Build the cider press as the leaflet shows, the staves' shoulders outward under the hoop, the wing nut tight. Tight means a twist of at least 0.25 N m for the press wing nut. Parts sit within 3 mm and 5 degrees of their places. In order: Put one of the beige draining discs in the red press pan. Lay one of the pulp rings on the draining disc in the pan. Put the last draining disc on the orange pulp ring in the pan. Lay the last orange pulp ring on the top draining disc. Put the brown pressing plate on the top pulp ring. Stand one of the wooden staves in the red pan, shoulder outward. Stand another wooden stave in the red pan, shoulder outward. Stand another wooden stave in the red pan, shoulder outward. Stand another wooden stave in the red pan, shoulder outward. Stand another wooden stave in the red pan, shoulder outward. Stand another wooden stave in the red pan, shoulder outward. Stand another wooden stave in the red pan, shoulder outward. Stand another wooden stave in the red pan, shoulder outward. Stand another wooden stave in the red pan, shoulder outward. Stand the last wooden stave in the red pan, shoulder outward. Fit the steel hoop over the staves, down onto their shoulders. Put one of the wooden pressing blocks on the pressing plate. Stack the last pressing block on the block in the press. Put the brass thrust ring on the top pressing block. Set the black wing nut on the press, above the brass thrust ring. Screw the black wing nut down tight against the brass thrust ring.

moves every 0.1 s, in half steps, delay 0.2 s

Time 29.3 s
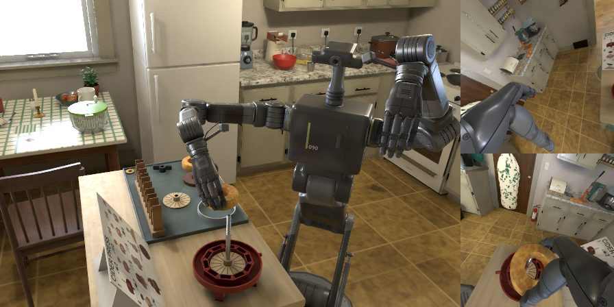C528 R501674510536593506516501401096t514485622i521610622m504607625r487604621l472606601e472644606 L597603467500600500541500591096t515512623i521394624m504394625r487393622l472396602e651615512

R512530479r501495501
R503520497
hold
hold
hold
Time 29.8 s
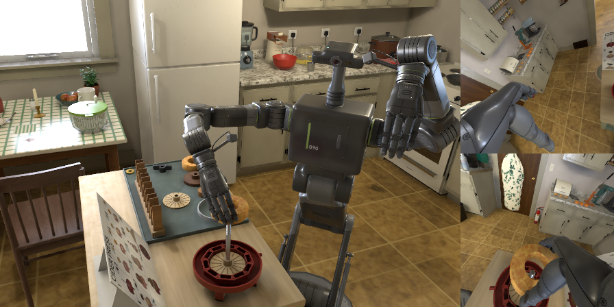C528 R504678502536593507518500402096t515485622i521610622m504607625r488604622l472606601e475645599 L597603467500600500541500591096t515512623i521394624m504394625r487393622l472396602e651615512

hold
hold
R501496504
R502496506
hold
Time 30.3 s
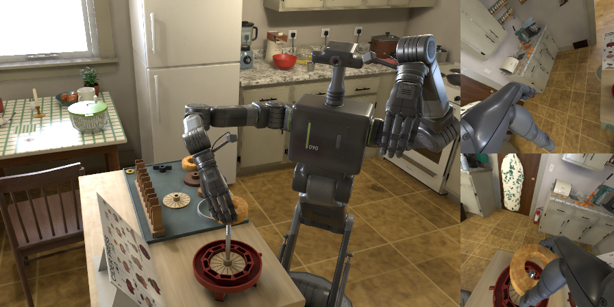C528 R504678502535593506518500402096t515485622i521610622m504607625r488604622l472606601e474645600 L597603467500600500541500591096t515512623i521394624m504394625r487393622l472396602e651615512

R503494503
hold
hold
R501512504500498500500
R501532504
R499558504
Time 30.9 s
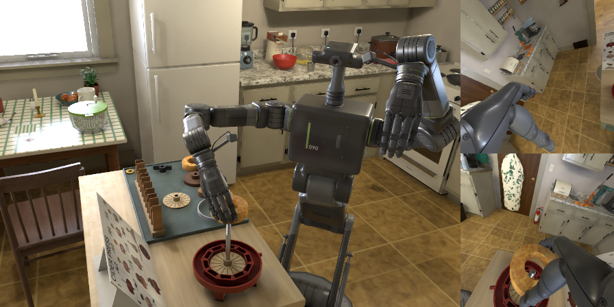C528 R504678503535593506518500402096t515485622i521610622m504607625r488604622l472606601e474646600 L597603467500600500541500591096t515512623i521394624m504394625r487393622l472396602e651615512

R501574502
R501586502e498532501
R503588501e499530498
R503586501
R503586503
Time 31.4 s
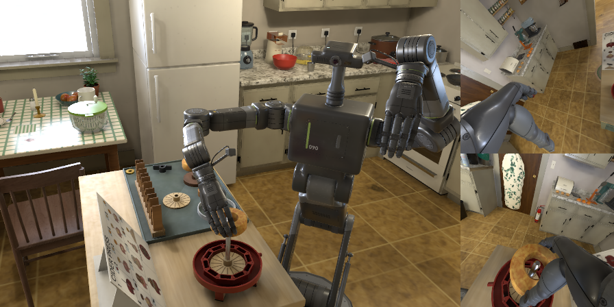C528 R504697503536593507519500402096t515485622i521610622m504607625r488604622l472606601e474653601 L597603467500600500541500591096t515512623i521394624m504394625r487393622l472396602e651615512

R503586503
R503586501
R503586501
R503582501e509532489
R501558502i499483505m500489502r502494501e508522491
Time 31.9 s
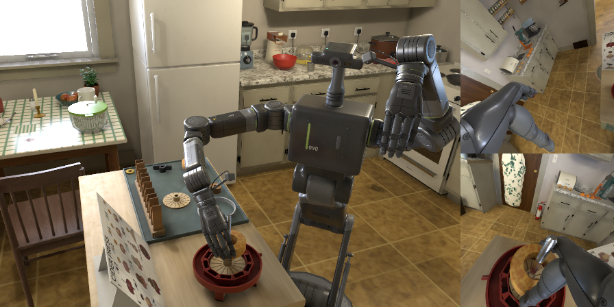C528 R504716503536593507519500402096t515485622i521610622m504607625r488604622l472606601e474663600 L597603467500600500541500591096t515512623i521394624m504394625r487393622l472396602e650615512

R503530501
R503510501
hold
hold
hold
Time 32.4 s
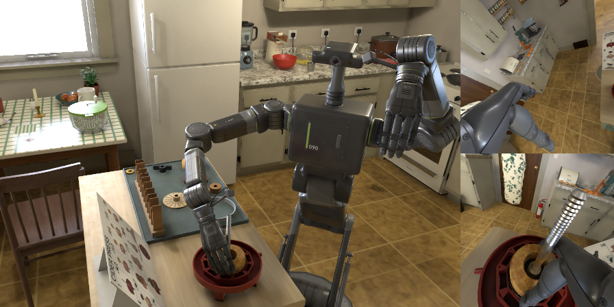C528 R504727503535593506519500402096t515485622i521610622m504607626r488604622l472606601e475666599 L597603467500600500541500591096t515512623i521394624m504394625r487393622l472396602e651615512

R503500501t499512502i499487504m500492501r501496501
Rt500504501i500496501m500497500r500499500
Rt500499500i500501500m500501500r500501500
Rt499498499i500501500m500501500r500501500l500502499
Rt499498499i500501499m500502499r500502500l500503498
Rt500498498i500502498m500502498r500503500l500503498
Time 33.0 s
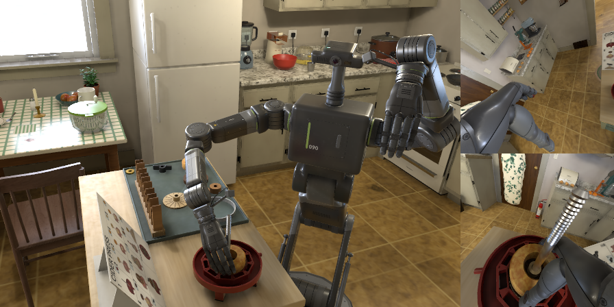C528 R504727503535593506519499402096t515482621i521612622m504608625r488605622l472607600e475667599 L597603467500600500541500591096t515512623i521394624m504394625r487393622l472396602e651615512

Rt500495496i500508495m500507495r500508497l500505496
R501500504t500492495i500512491m500510493r500514492l500508493
Rt498494496i500514489r500512492l500506495
Rt500497498i500505495
R501494502i500498500
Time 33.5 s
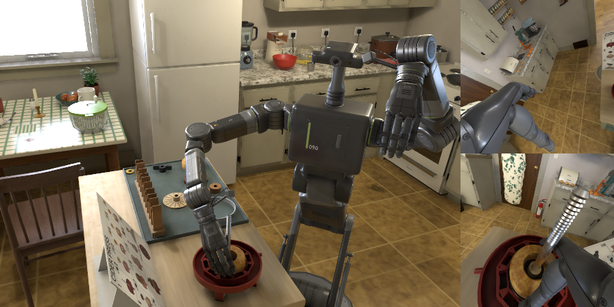C528 R504728503535593507519500402096t515475616i521621615m504618618r488618615l472615593e475667599 L597603467500600500541500591096t515512623i521394624m504394625r487393622l472396602e651615512

R496478508500502500500
R488460514500504500500i500496503
R471450530500508500500
R460454541500510500500i500499501
R457464545502510499500
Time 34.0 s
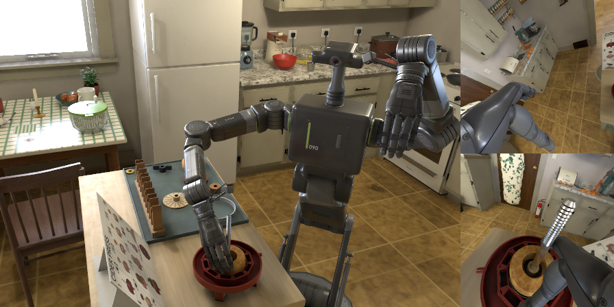C528 R501722506536593506516500401096t515475615i521619616m504620617r488620613l472616593e474664603 L597603467500600500541500591096t515512623i521394624m504394625r487393622l472396602e651615512

R466472538501508497500
R480484523
hold
hold
R502498499
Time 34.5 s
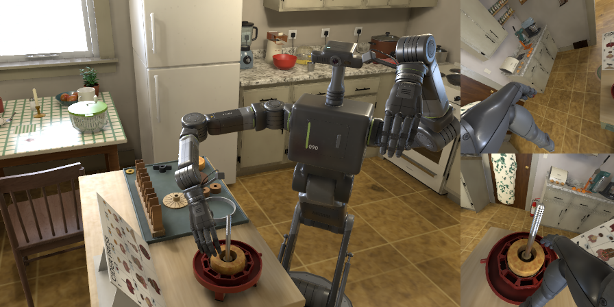C528 R494717513537593504511500401096t515475616i521618616m504620617r488620613l472616593e471661612 L597603467500600500541500591096t515512623i521394624m504394625r487393622l472396602e651615512

hold
L503498503
Rt500502502i501497503m500498502r499491504l500499501
Rt501507505i502492506m501494504r499458504l501482511
Rt501511506i503489507m502490506r501427479l505442508
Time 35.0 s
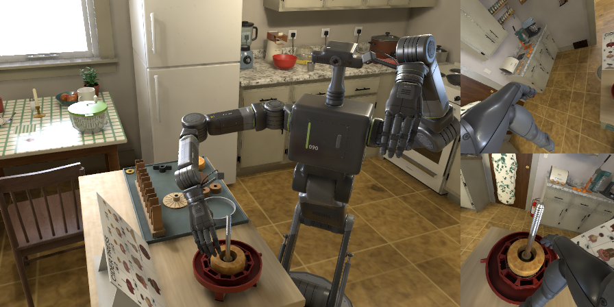C528 R494717513537593504511500401096t515476617i521618618m504619618r487615615l472615594e471661612 L597603467500600500541500591096t515512623i521394624m504394625r487393622l472396602e651615512

Rt503510505i502490505m502489506r503433453l507426481
Rt500507503l505444457
Ri500497501r501491472l503478461
hold
Rt499500500r500500495l500501494
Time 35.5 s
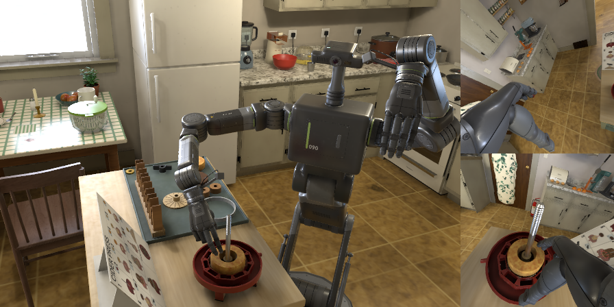C528 R494717513537593504511500401096t516488623i524606624m506607625r490540570l478538564e471661611 L597603467500600500541500591096t515512623i521394624m504394625r487393622l472396602e651615512

Rl500501497
Rt499502501i500499501m500499500l500500497
R493500519500504500500t500512501i500490501m500493500
R481504546500508500500t500517501i500485501m500488500
R465510578500514500500t500512501i500489500m500487500
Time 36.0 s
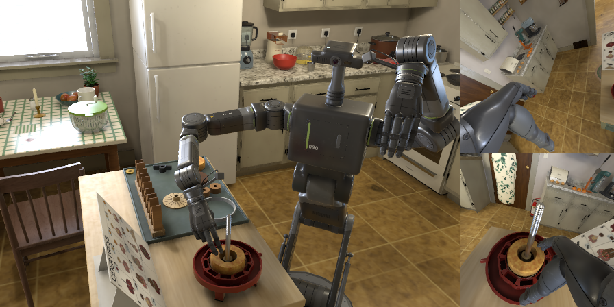C528 R494717513537593504510500401096t515490624i524603625m506605625r490540566l478539560e471661612 L597603467500600500541500591096t515512623i521394624m504394625r487393622l472396602e651615512

R455514600499518498500t500508500i500491499m500488500e487490600
R449516612499520498500t500502499i500489500m500488500e492488611
R447518615499520498500t500501498i500494500m500489500e500486615
R451518611499518498500t500506499i500494500m500495500
R451516611501518497500t500504500m500496500
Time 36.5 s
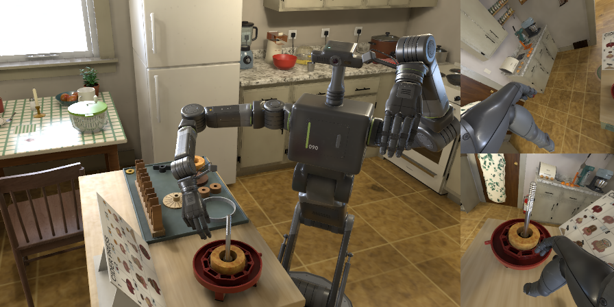C528 R482721539538592498494500400064t515504625i524584625m506583625r490540566l478539560e469659637 L597603467500600500541500591096t515512623i521394624m504394625r487393622l472396602e651615512

R451514611501520497500t500504500
R449516612501520497500m500499500
R449518612499520498500t500508500i500496500m500497500r500500499l501501499
R449516612499520498500t500502500i500500501m500500501r501500500l501500500
R451516611499520498500t500505500i500498500m500497500r500500499
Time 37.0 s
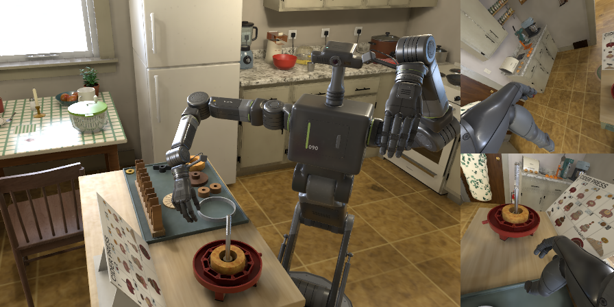C528 R470726566539592491478500403053t515512624i523579625m506580625r490540566l479539559e474655661 L597603467500600500541500591096t515512623i521394624m504394625r487393622l472396602e651615512

R451516611501520496500t500499500i500502500m500501500r500500501
R450516610501520497500
R448516610499520498500
R450516610499518498500e538502555
R451518611499518498500e539504551
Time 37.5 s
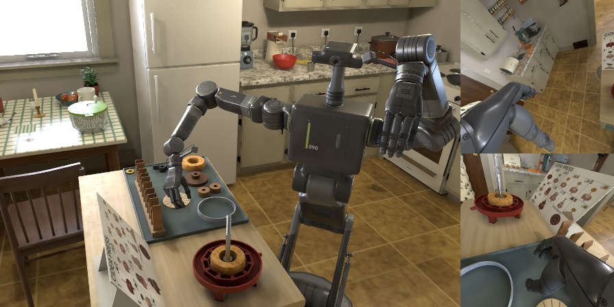C528 R459730590539591485463500407053t515512624i523581625m506581625r490540566l479539560e484649678 L597603467500600500541500591096t515512623i521394624m504394625r487393622l472396602e651615512

R455516600499518498500e531506539
R463514583499516498500e526510532
R476506551e519510521
R491502524e507508508
R499500504502500499500e500504500
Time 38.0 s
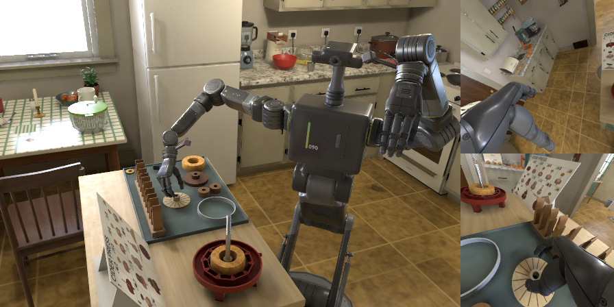C528 R449733612538590478451500413054t515512624i523581625m506581625r490540566l479539560e491651687 L597603468500600500541500591096t515512623i521394624m504394625r487393622l472396602e651615512

hold
hold
R502514499t500504500i500497500m500497500
R501532502t500505500i500495500m500495500
R501540502t500505500m500495500
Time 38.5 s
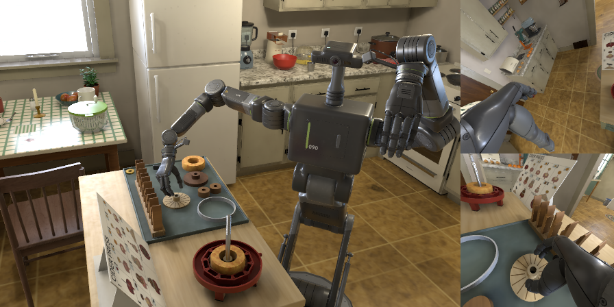C528 R449734613538590479451500413053t515513624i523581625m506581625r490540566l479539560e491652687 L597603467500600500541500591096t515512623i521394624m504394625r487393622l472396602e651615512

R500534500t500505500i500495500m500495500
R502520499t500504500i500495500m500495500
Rt500504500i500495500m500495500
Rt500504500i500495500m500495500
Rt500504500i500495500m500495500
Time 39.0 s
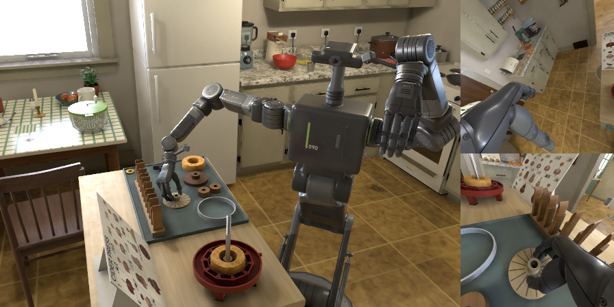C528 R449742613538590479451500413037t515520625i523572625m506572625r490540566l479539560e489655685 L597603467500600500541500591096t515512623i521394624m504394625r487393622l472396602e651615512

Rt500504500i500495500m500495500
Rt500505500i500495500m500495500
Rt500505500i500495500m500495500
Rt500505500i500495500m500495500
R502498499t500502500i500499500m500499500
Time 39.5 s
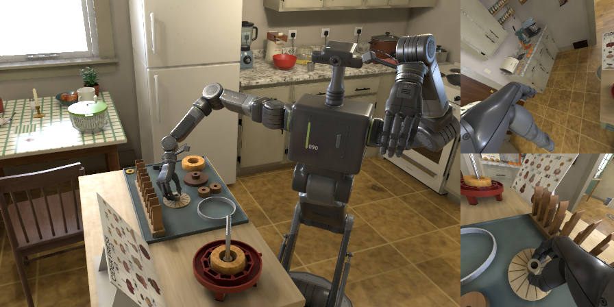C528 R449742613538590479451500413025t515525625i524566626m506565626r490540566l479539560e489655685 L597603467500600500541500591096t515512623i521394624m504394625r487393622l472396602e651615512

Rt500510497i499496498m500496498r500500498l500501499
Rt501518494i499492497m500493496r500500497l500500497
Rt502523493i498489497m500490496
Rt502521493r500500497l501500497
Rm499490496r500500497l501501497
Ri499489497
R501498497t502521494r500500497l500500498
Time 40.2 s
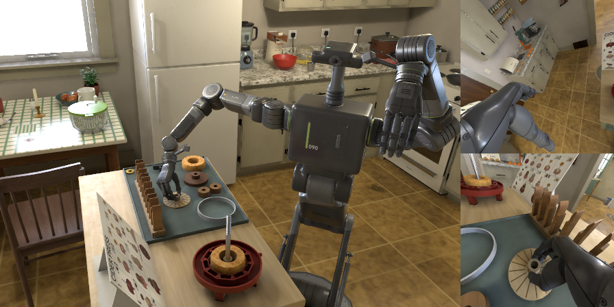C528 R449742613538590479451500413022t515527624i523565626m507564625r490540563l479539556e489655685 L597603467500600500541500591096t515512623i521394624m504394625r487393622l472396602e651615512

R501498496r500500497l500500498
hold
Rr500501497l500501498
hold
hold
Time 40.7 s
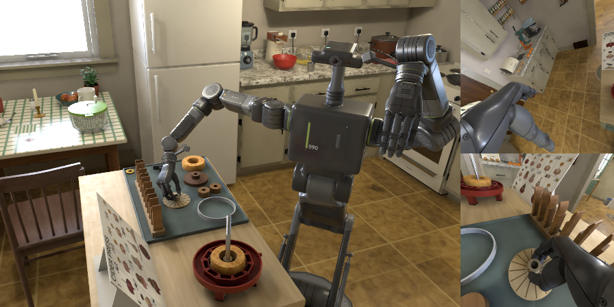C528 R449742613538590479451500413022t515527624i524564626m506564625r490541557l479540552e489655685 L597603467500600500541500591096t515512623i521394624m504394625r487393622l472396602e651615512

R505474494
R510452484r499501499l500501499
R523434459501494502500
R536430434500490500500
R543426416500486500500r500502499
R546428411500488500500
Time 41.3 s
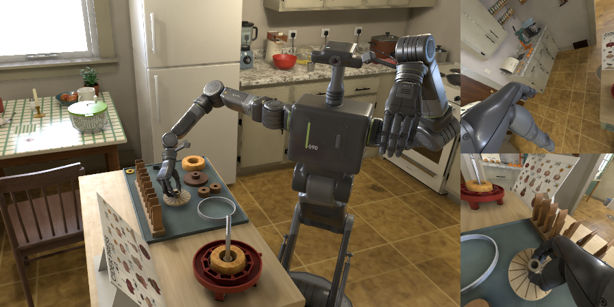C528 R452731606538590480454500411021t515528624i524565626m506564625r490542556l478542551e490650685 L597603467500600500541500591096t515512623i521394624m504394625r487393622l472396602e651615512

R546428411500488500500
R546428412500488500500
R546426412500486500500
R548428412500488500500
R548428412500488500500
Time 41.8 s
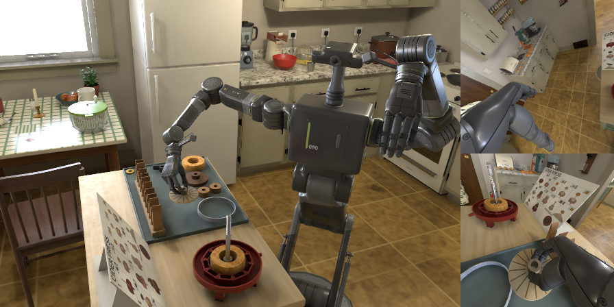C528 R461716587540590484462500407021t515528624i524565626m506564625r490543556l478542551e485647680 L597603467500600500541500591096t515512623i521394624m504394625r487393622l472396602e651615512

R548428410499488498500
R546428411499488498500
R546426411497488499500
R546426412498488501500
R546428412498486501500
